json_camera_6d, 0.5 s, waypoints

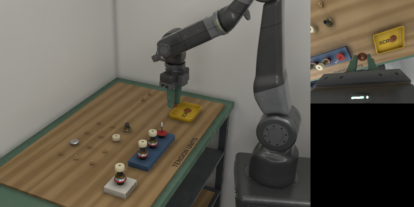R 65 -4 1469, -1 89 45, 62 -35 70, 29. Camera 780, 0 -89 -46
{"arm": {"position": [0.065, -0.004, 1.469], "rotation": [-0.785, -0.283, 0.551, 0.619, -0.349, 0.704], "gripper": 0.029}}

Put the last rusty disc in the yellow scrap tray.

{"arm": {"position": [0.104, 0.005, 1.567], "rotation": [-0.619, -0.358, 0.699, 0.786, -0.276, 0.554], "gripper": 0.021}}
